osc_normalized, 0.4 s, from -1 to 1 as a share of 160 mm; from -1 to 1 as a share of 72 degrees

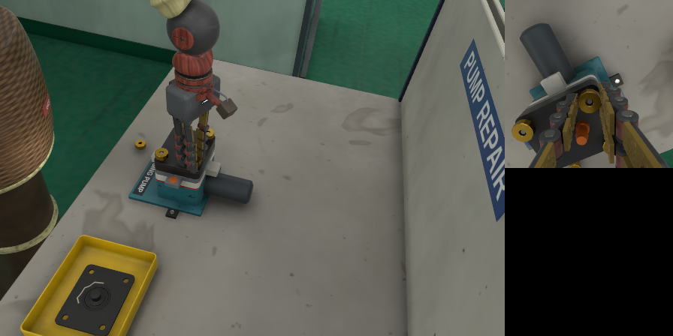R 544 -241 152, 0 1 -100, -71 -70 0, 25. Camera 524 -852 737, 16 69 -71, 99 -13 10

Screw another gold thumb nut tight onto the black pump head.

[0.000, 0.000, 0.000, -0.001, 0.001, -0.654, 0.71]
